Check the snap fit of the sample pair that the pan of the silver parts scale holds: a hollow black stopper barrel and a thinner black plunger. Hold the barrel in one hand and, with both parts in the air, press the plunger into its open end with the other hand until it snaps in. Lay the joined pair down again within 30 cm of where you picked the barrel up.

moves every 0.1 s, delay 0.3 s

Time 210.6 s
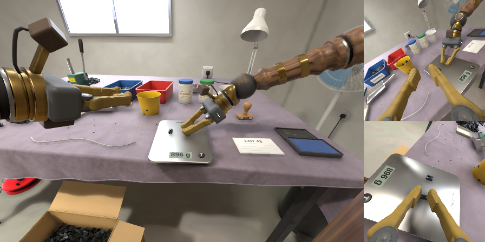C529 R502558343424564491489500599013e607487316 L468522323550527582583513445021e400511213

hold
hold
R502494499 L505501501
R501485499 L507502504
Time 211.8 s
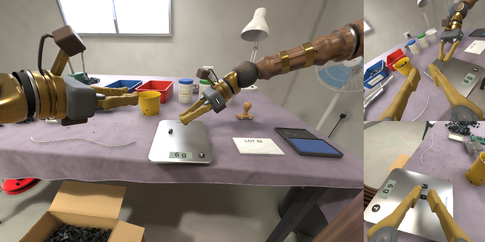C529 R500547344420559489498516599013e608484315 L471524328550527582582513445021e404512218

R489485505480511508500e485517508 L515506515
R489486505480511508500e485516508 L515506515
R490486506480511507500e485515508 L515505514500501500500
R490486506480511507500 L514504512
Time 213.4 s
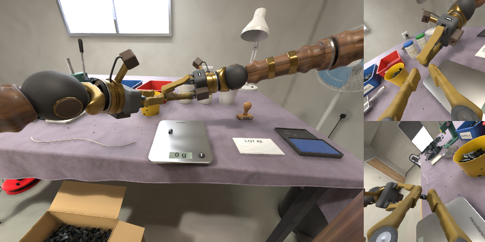C529 R486530352403522498519586548013e604490317 L483530345551527582582513445021e418512233

hold
hold
hold
hold
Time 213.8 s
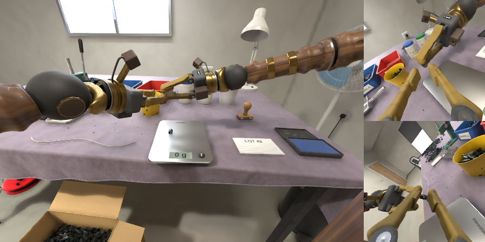C529 R485529353402521498518587547013e604490317 L483530345551527582582513445021e418512233

L504500496
R501500498
hold
L504500496
hold
L504500496
hold
L506501498
L509502502
L512503506
L513503507
L511502506
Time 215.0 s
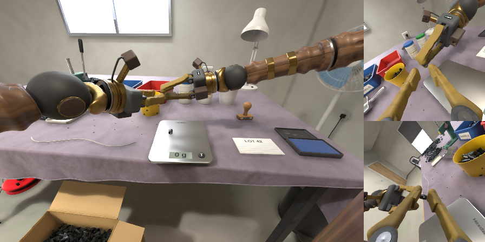C529 R485529353402521498518587547013e604490317 L483530346551527582582513445021e418511234

L510502503
L508501501
L507501498
hold
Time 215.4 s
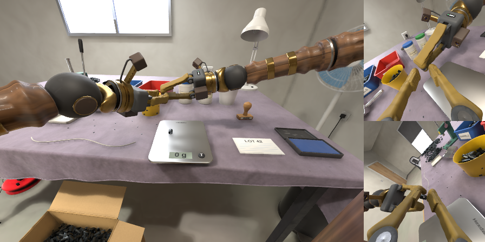C529 R485529353402521498518587547013e604490317 L485531350551527582582513445021e421510237

hold
L506500495500501499479
hold
hold
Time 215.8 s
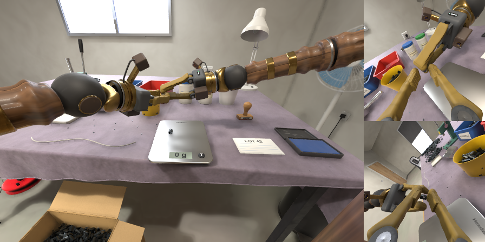C529 R485529353402521498518587547013e604490317 L486531351551527582582513445021e422510238

hold
hold
hold
R502500498500500500510
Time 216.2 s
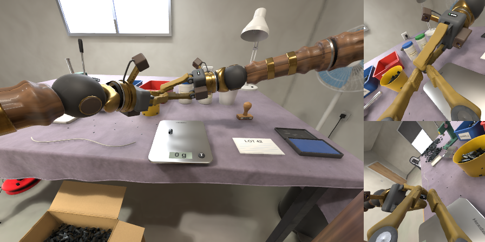C529 R485529353402521498518587547013e604490317 L486531351551526582582513444009e422509238

R502500498500500500508
L505500494
hold
hold
hold
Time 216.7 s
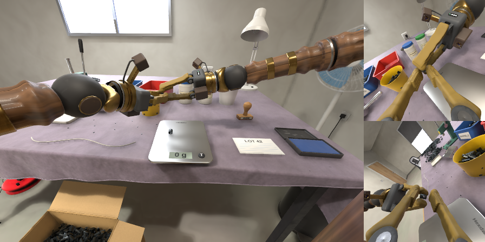C529 R485529353402522498518587547022e604490317 L486531351551526582582513444009e422509238

R505498500
R511495503
R517493505501501499500 L503501495498499501500
R521493506502504497500 L498503495497497502500
R519497503503507493500 L491505496495495504500
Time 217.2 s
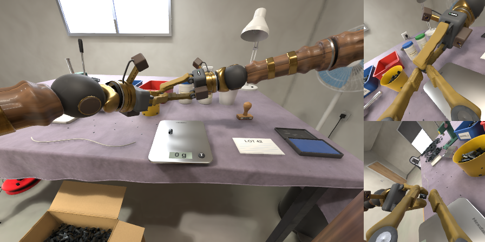C529 R486529353402522498518587547021e604490317 L486532351551526582582513444009e422509238

R514504500505511488500 L483508496493492506500
R508507497506512488500 L480508497492491506500
R504506497506511490500 L483507497493492505500
R502504497504508494500 L486505497494494504500
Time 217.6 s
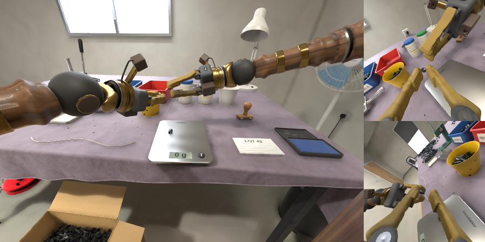C529 R492528355404529505528583548021e608484314 L482533351546532583585513448009e422511237

R501503497503506495500 L489504498495495504500
R501503497502505496500 L490504498496496503500
R499502495502504497500 L491504497496496503500
R499500495502503497500 L491504497496496503500
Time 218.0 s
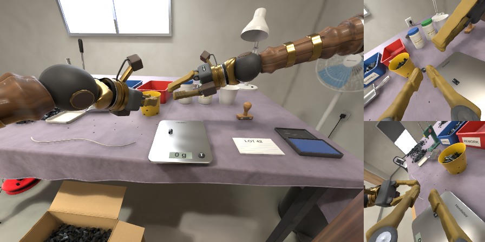C529 R492530354409537517541577548021e610481314 L476535351537540584588515455009e421510237

R501500495503504496500 L491504497496496503500
R503501497504506493500 L489504498495495504500
R504503497505509491500 L487505498494494504500
R505504498505510489500e466460520 L485505498494494504500
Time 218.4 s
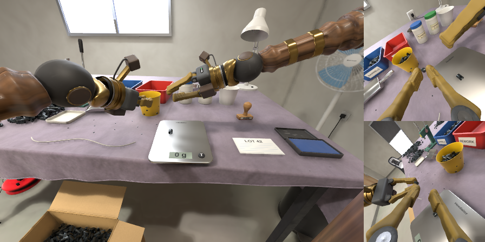C529 R492531353411540522545575548021e608476316 L472536351531545584590515458009e420509237

R504507497506512487500e460463521 L485505497494494504500
R503509496507514485500e453467522 L486505497494494505500
R502511494508516483500e448472523 L489505497495495504500
R503512493508517482500e442477523
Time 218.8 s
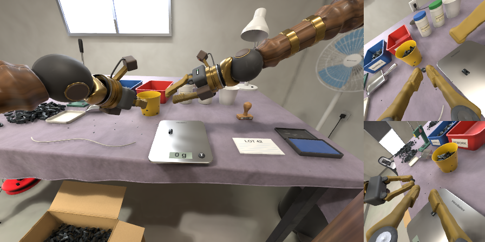C529 R491533352418547533558567547021e601465320 L467538351524551583591517463009e420507237

R503512492508517482500
R503511492509517482500
R502511491509517483500
R502511492509517483500
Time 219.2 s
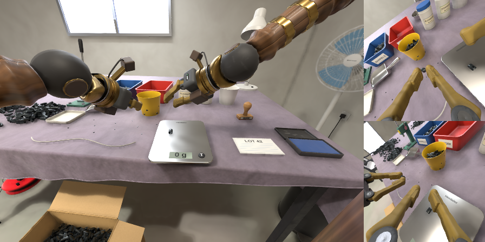C529 R491537351436557551577551539021e587457326 L464539351518555581592519467009e419506238

R502511492508517483500
R502510492508517483500
R502510492509517483500
R501510491509516483500
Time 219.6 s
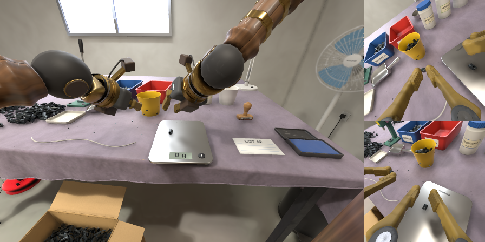C529 R492541348459562567591531527021e565452330 L464540351518555581592519467009e420506238

R501513491508516483500
R501517491508515485500
R502521492506511488500
R501525494
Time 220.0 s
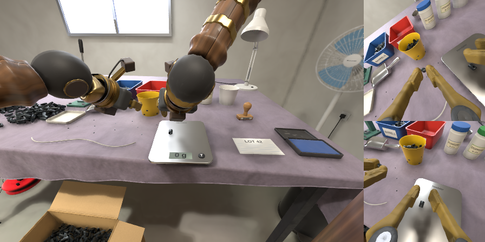C529 R492545346485561578599511511021e542454330 L464539351518555581592519467009e420506238

R502521497501503497500
Re489512498
hold
hold
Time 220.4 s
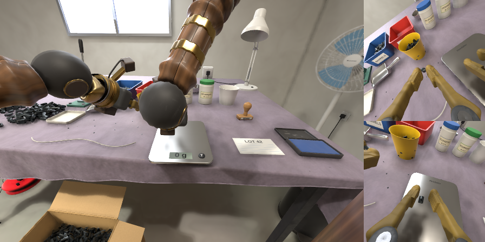C529 R492552344499558582600500502021e530462328 L464539351518555581592519467009e420506238

hold
hold
hold
hold
